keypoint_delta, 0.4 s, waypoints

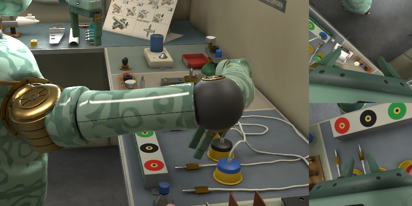R 113 529 871, -38 92 -6, -16 0 99, 39. L -202 342 1206, 0 100 0, -67 0 74, 110. Base. Camera 590, 1 42 91, 100 -2 0

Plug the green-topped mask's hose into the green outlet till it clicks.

R500546501502499498500500497 L500500500 B500500500
